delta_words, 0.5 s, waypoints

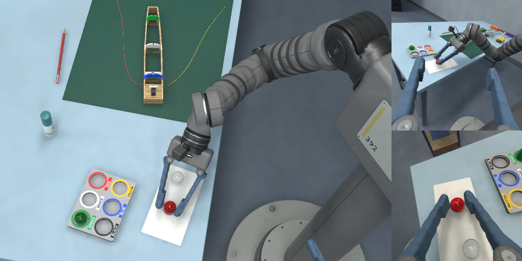R 74 1347 489, -29 66 -69, -92 0 38, 31. L 289 1147 300, -53 25 81, 83 -7 56, 124. Camera 2235, 9 89 45, 100 -10 0

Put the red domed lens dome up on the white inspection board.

R left 1 down 8 near 1 cw 1 close 5
